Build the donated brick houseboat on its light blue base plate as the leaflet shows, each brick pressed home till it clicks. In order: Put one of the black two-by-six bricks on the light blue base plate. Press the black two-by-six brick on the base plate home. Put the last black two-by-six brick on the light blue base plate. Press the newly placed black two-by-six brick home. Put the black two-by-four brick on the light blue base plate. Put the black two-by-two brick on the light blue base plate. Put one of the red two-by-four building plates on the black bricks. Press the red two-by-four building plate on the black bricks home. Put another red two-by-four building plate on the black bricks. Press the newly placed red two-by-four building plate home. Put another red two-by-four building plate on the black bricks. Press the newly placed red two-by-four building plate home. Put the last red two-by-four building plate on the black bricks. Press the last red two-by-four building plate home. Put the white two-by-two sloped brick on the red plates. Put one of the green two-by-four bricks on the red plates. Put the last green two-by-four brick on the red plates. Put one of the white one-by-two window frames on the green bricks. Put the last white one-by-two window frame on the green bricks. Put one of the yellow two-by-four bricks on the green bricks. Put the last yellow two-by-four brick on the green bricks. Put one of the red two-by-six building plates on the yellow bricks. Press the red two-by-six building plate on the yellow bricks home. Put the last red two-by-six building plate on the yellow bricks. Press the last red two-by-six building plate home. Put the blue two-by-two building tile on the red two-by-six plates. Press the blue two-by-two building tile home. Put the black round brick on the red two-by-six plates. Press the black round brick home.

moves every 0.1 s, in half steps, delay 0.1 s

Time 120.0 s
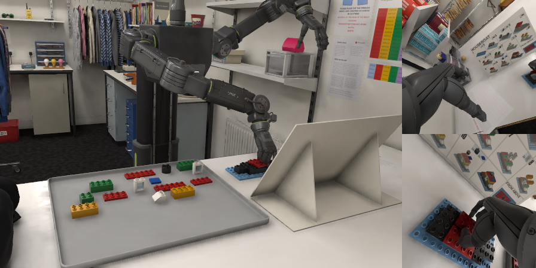C517 R561611527493599515540517410017t515519591i515560591m505537553r492536547l482535543e481541533 L601514579500600500441500581081t513510603i518411604m503411605r489410602l476412586e581477673

Rt499496500i499504500m500500502r500500501l500500501
Ri499504500m500500505l500499503
Rr500498505
Ri499501500m500500505r500499504l501499504
Rm500500504r500499502l500500503
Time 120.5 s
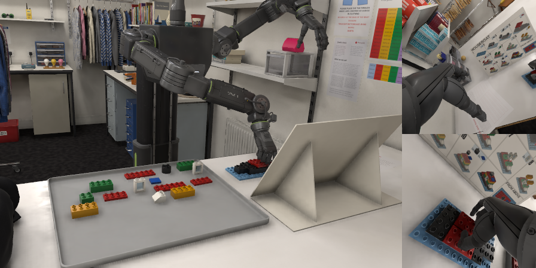C517 R560611527493599515540517410024t514515591i514565591m505537557r492534551l482534546e481541533 L601514579500600500441500581081t513510603i518411604m503411605r489410602l476412586e581477673

Rm500499504r500500502
Rl500500501
Rl500500501
Rr500500502
hold
R496498501499500498500l501499501
R496492501492500495500
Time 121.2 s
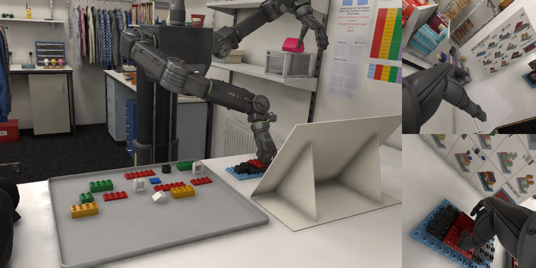C517 R560611527493599515540517410024t514514591i514565591m505536562r492534555l481534549e481541533 L601514579500600500441500581081t513510603i518411604m503411605r489410602l476412586e581477673

R494486502484500491500
R492482501477500490500e497486493
R492482501477500490500t500503499i500497500
R490486497482500492500t500505499i500495500
R490492495490494495500
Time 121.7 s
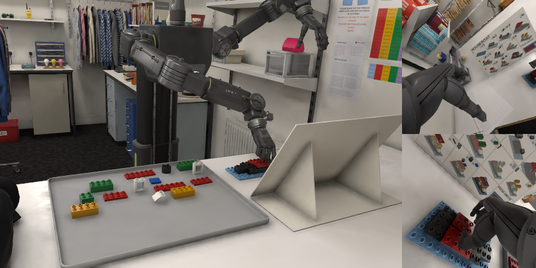C517 R560609527499600503541503409021t514516591i514563591m505536562r492534555l482533550e480539531 L601514579500600500441500581081t513510603i518411604m503411605r489410602l476412586e581477673

R492498495497456499500i500495500
R495500498500414500500i500495500e452480463
R496500500502380499500t500502500
R494498500502370499500t500503500i500498500e450466464
R494496500502380499500
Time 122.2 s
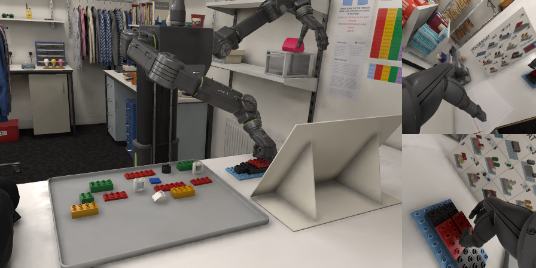C517 R559609526499600500579501438013t514520590i514556591m505536562r492534555l482533550e474536526 L601514579500600500441500581081t513510603i518411604m503411605r489410602l476412586e581478673

R498496501501394497500i500496499
R499496498501406497500i500500501
R502496499501410497500t500501500i500498500
R501494497501412497500t501501500i500502500
R500494500503414497500
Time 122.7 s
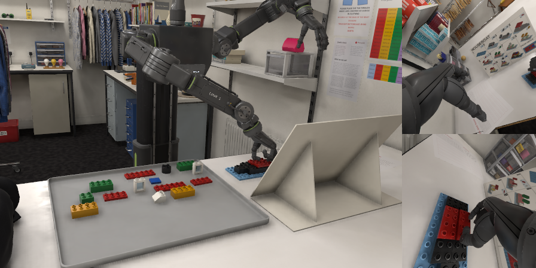C517 R559609526498600499600502509010t514523590i515554592m505536562r492534555l482533550e469531523 L602514579500600500441500581081t513510603i518411604m503411605r489410602l476412586e581477673

R496496501503434497500
hold
hold
R496498501499498498500
R496498501
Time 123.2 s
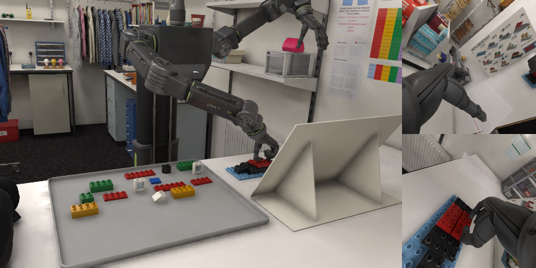C517 R559608526499600500590500543010t515523590i515556591m505536562r492534555l482533550e470541526 L601514579500600500441500581081t513510603i518411604m503411605r489410602l476412586e581477673

hold
hold
R496504500500498500500
R494510502
R494512502
R494510502
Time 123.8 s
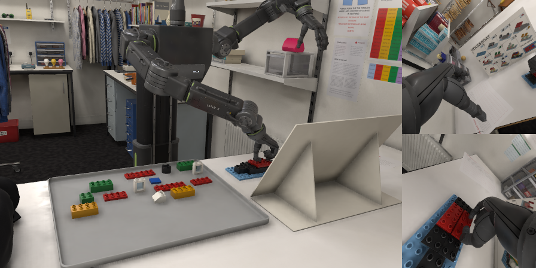C517 R559609526500600500590500543010t515523590i515556591m505536562r492534555l482533550e470541526 L601514579500600500441500581081t513510603i518411604m503411605r489410602l476412586e581477673

R495506504
R494502507
R491500505
R490498502
R494498500
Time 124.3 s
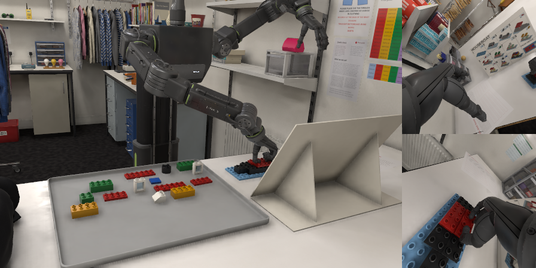C517 R559611527500600500590500543010t515524590i515556591m505536562r492534555l482533550e469542526 L601514579500600500441500581081t513510603i518411604m503411605r489410602l476412586e581477673

R499498503
R504498505t500499501
R507500506
R503508503
R498518501
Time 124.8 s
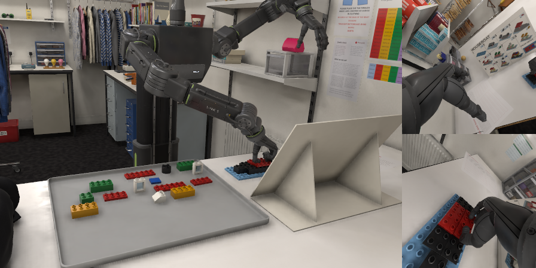C517 R559611527500600500590500543011t515523591i515556591m505536562r492534555l482533550e470542526 L601514579500600500441500581081t513510603i518411604m503411605r489410602l476412586e581477673

R496522500
R496526500t499501500
R496528500500500500500
R496526500i499500502
R496528500
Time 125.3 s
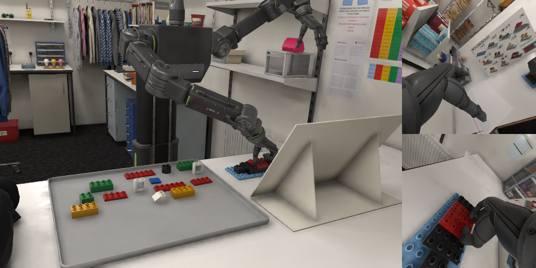C517 R559612527500600500590500543010t515523590i515556590m505536562r492534555l482533550e471544527 L601513580500600500441500581081t513510603i518411604m503411605r489410602l476412586e581477673

R497528499t500502500i500499500
Rt500504499i500497499m500500498r500500498l500501499
Rt500505499m500500497l501500498
R497528499502500499500r500500498l501500498
Rt500503501m500500497r500500498l500500498
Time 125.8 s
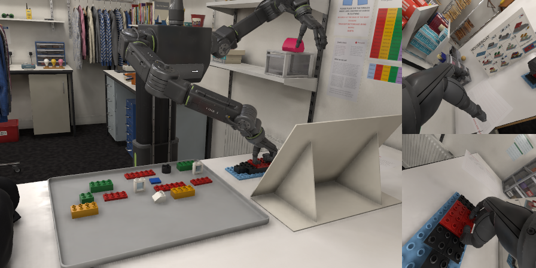C517 R559612527500600499590501543008t514525588i515554590m505536560r492534554l482533549e471544527 L600513580500600500441500581081t513510603i518411604m503411605r489410602l476412586e581477673

Rt500502501r500500498l500500498
Ri500499500m500500497r500500498l500500498
Rt500501501i500500501r500500498
R500524500m500501499l500501499
R498512501r499501499
R496498501t500500501r500501500
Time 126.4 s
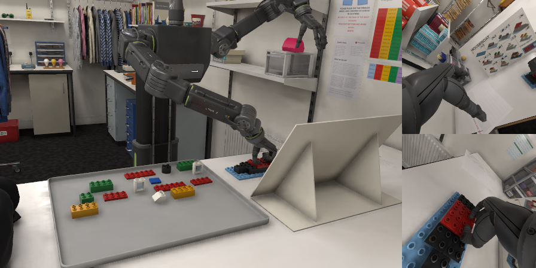C517 R559612527500600499591500542008t514525588i515555590m505537556r492534550l482533546e471544527 L600513580500600500441500581081t513510603i518411604m503411605r489410602l476412586e581477673

R496488501m500499500r500500501
R496478500t500500499i500500499m500499500r500499500l500499500
R489462498501510497500t500499499i500501499
R478454493499520498500t500497500i500503500l500499501
R461458487500534500500t499490502i499509501m500500503r500500502
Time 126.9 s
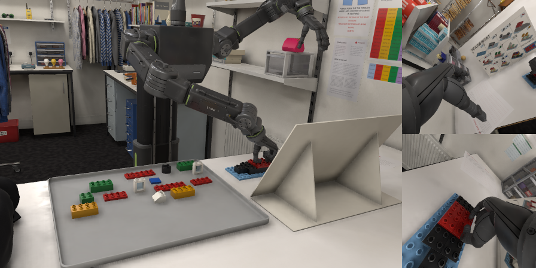C517 R559610526500600500591500542008t514525588i515555590m505536556r492534550l482533545e468542525 L602514579500600500441500581081t513510603i518411604m503411605r489410602l476412586e581477673

R448470477500540500500m500500505r500500503l500500503
R440482472502544499500t499493501i499506501r500500503
R437492470502546499500m500500503r500501503l501500503e445454474
R435498471503546501500r500500502e454456479
R435500471501546502500r500500502e453466484
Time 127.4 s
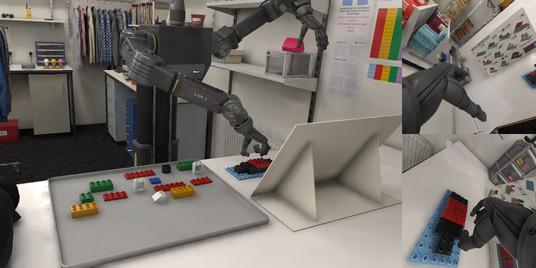C517 R549604522501600500599499515023t513515590i514564591m505536561r492534554l482533549e457532518 L601514579500600500441500581081t513510603i518411604m503411605r489410602l476412586e581477673

R436500473501546502500e448484488
R436500473500546500500e443496490
R435502471500546500500m500501501
R437504470500546500500
R437502470500548500500
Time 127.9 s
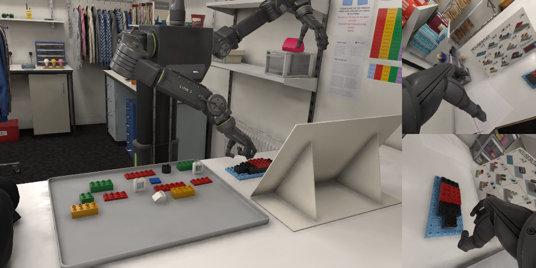C517 R536604515500600500598500481023t513514590i514564591m505536562r492534555l483533550e445528515 L601514579500600500441500581081t513510603i518411604m503411605r489410602l476412586e581477673

R437502470500548500500
R437502469500546500500
R435502471500546500500
R437502470500546500500
R435506471500546500500e461508504
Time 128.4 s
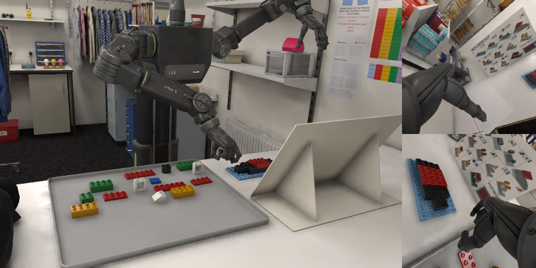C517 R523604508500600500586500449024t513514590i514564591m505537563r492534555l483533550e432532515 L601514579500600500441500581081t513510603i518411604m503411605r489410602l476412586e581477673

R437510470500546500500
R438514472500546500500
R443522473501546502500
R448528477501544502500
R464532484499536503500
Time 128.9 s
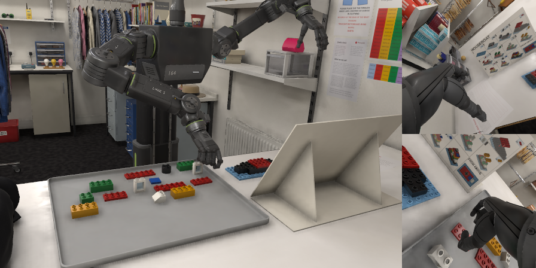C517 R510607502501600500564500423024t513514590i514564591m505537563r492534555l483533550e424534516 L601514579500600500441500581081t513510603i518411604m503411605r489410602l476412586e581478673

R477530491498528501500
R490520497
R496510500500508500500
hold
R499500503
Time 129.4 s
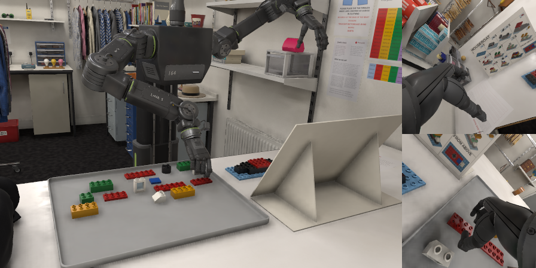C517 R505612499500600500548500412024t513514590i514564591m505537563r492534555l483533550e424538517 L601514579500600500441500581081t513510603i518411604m503411605r489410602l476412586e581478673

hold
hold
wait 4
R501510502
R501522502
R501532502
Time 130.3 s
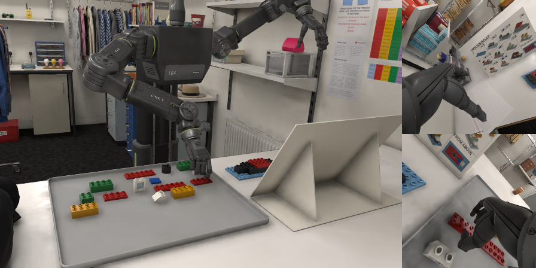C517 R505613499500600500548500412024t513514590i514564591m505537563r492534555l483533550e424538517 L601514579500600500441500581081t513510603i518411604m503411605r489410602l476412586e581478673

R499534503e513512501
R496530501
R498522501
hold
hold
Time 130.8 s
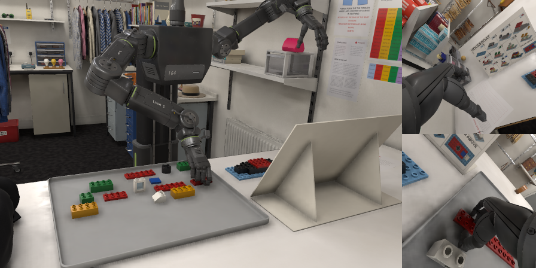C517 R506619499500600500548500412023t513514590i514563590m505537563r492534555l483533550e426541517 L601514579500600500441500581081t513510603i518411604m503411605r489410602l476412586e581478673

Rt500499501
Rt500502501i500498502
Rt500504500i500496501
R497506503t501504500
Rt501504500i501496501
Ri501496501
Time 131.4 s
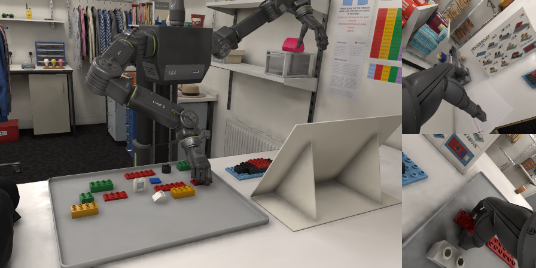C517 R506619499500600500548500412019t513517590i514561590m505537563r492534555l483533550e426541518 L601514579500600500441500581081t513510603i518411604m503411605r489410602l476412586e581477673

Rt500499501i500501501
Rt500504499i500495499m500500499r500500499l500500499
Rt501511497i501489496m500500497r500500497l500500498
Rt502515495i503485494
Rm500500497l501500498
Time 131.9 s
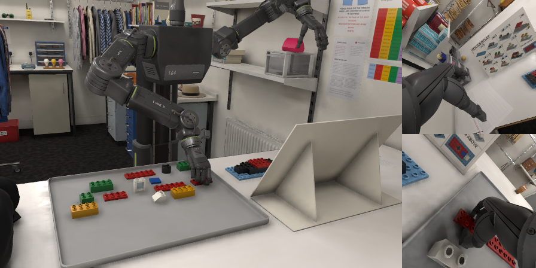C517 R506619499500600500548500412017t513519590i514559590m505537561r492534554l482533548e426541518 L601514579500600500441500581081t513510603i518411604m503411605r489410602l476412586e581478673

Rt502516495i503484494m500500497r500500498l501500498
Rr500500498
Rm500500497r500500498l500500498
hold
R498504501m500500498r500500498l500500498
R498496501m500500498r500500498
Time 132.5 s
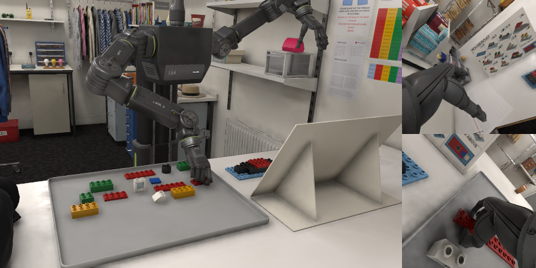C517 R506619499500600500547500412016t514519590i516559591m505537556r492534550l483533545e426541518 L601514579500600500441500581081t513510603i518411604m503411605r489410602l476412586e581477673

R499484503
R499464503
R499442503t502517493m500501498r499501499l500501499
R500420504498496501500
R505410507498488501500
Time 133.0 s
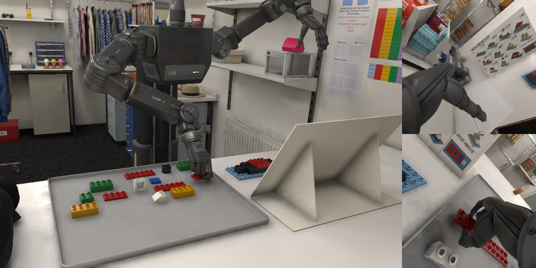C517 R506613499500600500548500412016t514519591i516559591m505538553r492534548l482533544e425539517 L601514579500600500441500581081t513510603i518411604m503411605r489410602l476412586e581478673

R525422516500474500500e499458492
R547444527500462500500r500501499l500501500e518466491
R564470538500454500500e535478491
R570484542500452500500
R572492543500452500500
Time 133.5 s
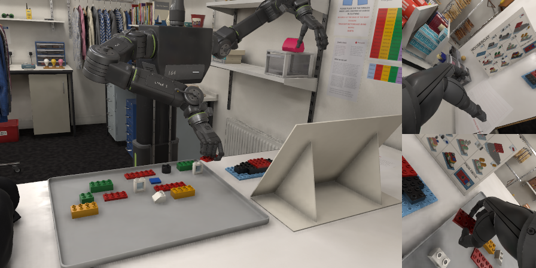C517 R514600504500600499566500425016t514519591i516559591m505538552r491535547l482535543e425532516 L601514579500600500441500581081t513510603i518411604m503411605r489410602l476412586e581477673

R573496545502452499500
R573498545502450499500
R571500546501450497500e559492499
R572500543499450498500
R572500543499452498500
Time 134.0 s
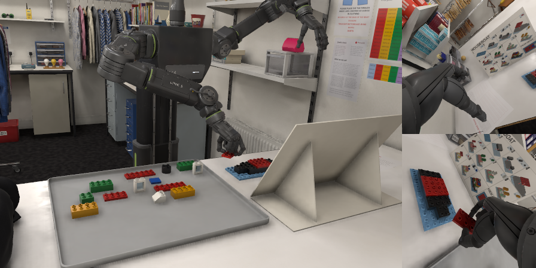C517 R529600513500600500589500454016t514519591i516559591m505538552r491535547l482535543e437531515 L601514579500600500441500581081t513510603i518411604m503411605r489410602l476412586e581478673

R572500543499452498500
R572498543499452498500
R572498543499452498500
R570500544500450500500
R570500544502450499500
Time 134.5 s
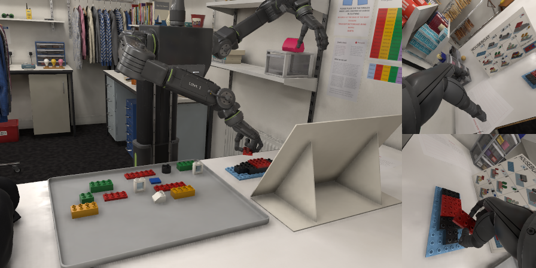C517 R545600523500600499599500488016t514519591i516559591m505538552r491535547l482535543e451529516 L601514579500600500441500581081t513510603i518411604m503411605r489410602l476412586e581478673

R570500544500450500500
R572502543499452498500
R570508544499452498500
R565518542501452497500
R557526536499456498500
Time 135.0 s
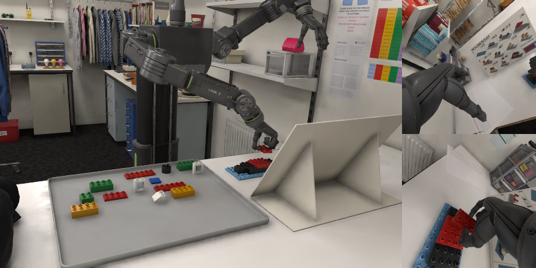C517 R561601532499600500597501524016t514519591i516559591m505538552r491535547l482535543e467532522 L601514579500600500441500581081t513510603i518411604m503411605r489410602l476412586e581478673

R538530526499466498500
R518530514499478498500
R504522505499488498500
hold
hold
